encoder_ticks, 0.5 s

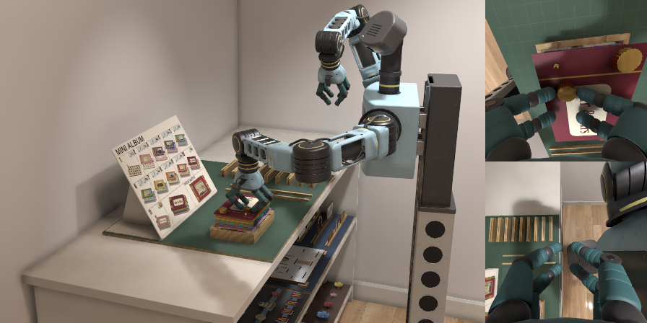R joints 158 18 -103 114 -26 108 90, 223 -101 1179, -7 -47 -88, -99 15 0, 11, tips 19 -13 130, 19 14 131, -19 14 131, -19 -14 131. L joints 88 62 -93 113 -89 82 36, 431 224 901, -2 -10 -100, 97 -26 0, 25, tips 19 21 109, 19 -21 109, -19 -21 109, -19 21 109. Torso joints 666. Base. Camera 57 2023 1669, 20 -93 -32, -98 -21 0
3842,2256,877,3344,1748,3282,3072,11,19,-13,130,19,14,131,-19,14,131,-19,-14,131,3046,2751,986,3337,1039,2981,2461,25,19,21,109,19,-21,109,-19,-21,109,-19,21,109,666,0,0,2048

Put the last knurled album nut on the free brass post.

3841,2256,877,3343,1748,3282,3072,11,19,-13,130,19,14,131,-19,13,131,-19,-13,131,3044,2752,985,3336,1038,2979,2460,15,19,15,109,19,-15,107,-19,-16,107,-19,15,107,666,0,0,2048
